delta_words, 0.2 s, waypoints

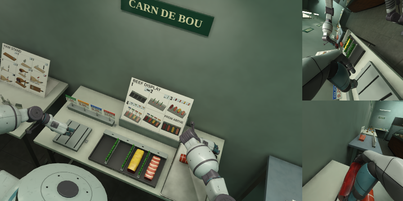R 493 1383 854, 16 93 34, 95 -6 -30, 119, tips 22 -16 149, 30 135 150, 6 133 153. L -381 1347 895, 19 87 46, -93 0 37, 23, tips 21 -36 153, 30 -79 154, 6 -79 155. Base. Camera 1492, 8 75 66, 99 -11 0

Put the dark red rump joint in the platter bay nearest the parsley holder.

R left 24 up 20 near 3 ccw 4 close 5t499506501i500491503m500493501 L down 1 tipaway 0 open 1t500500500 B500500500
